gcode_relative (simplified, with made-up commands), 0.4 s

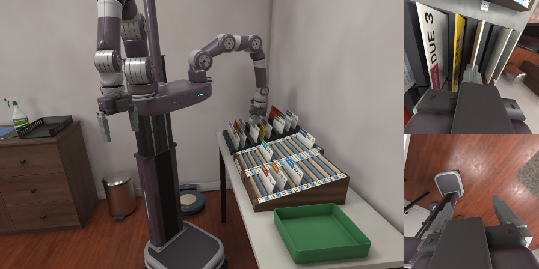R 215 -404 394, 0 0 -100, 0 -100 0, 94. L 216 498 143, -13 -13 -98, -71 -68 18, 2. Base. Camera 910 -799 671, -61 70 -37, 77 64 -5

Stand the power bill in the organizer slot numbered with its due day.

T2 G91 G1 X26.3 Y-27.4 Z51.4 A0.0 B0.0 C0.0 S0.0
